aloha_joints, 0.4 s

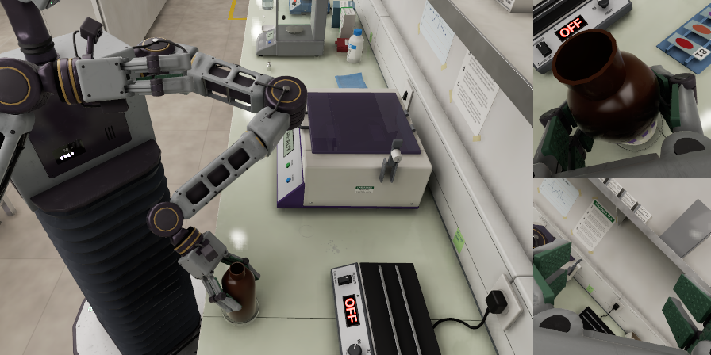R joints 71 26 -37 128 -118 58 4, 450 91 574, 43 90 -7, 83 -37 41, 112. L joints 83 31 -106 119 -151 96 113, 548 80 84, 72 25 -65, 32 -95 -1, 72. Torso joints 414. Camera 935 -202 857, -54 51 -67, 69 72 -1
[1.449, 0.533, -1.853, 2.079, -2.641, 1.677, 1.977, 0.64, 1.231, 0.459, -0.648, 2.227, -2.060, 1.009, 0.067, 1.00, 0.414]

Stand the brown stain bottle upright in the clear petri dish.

[1.447, 0.532, -1.854, 2.078, -2.642, 1.676, 1.978, 0.93, 1.231, 0.459, -0.648, 2.227, -2.060, 1.008, 0.067, 1.00, 0.414]
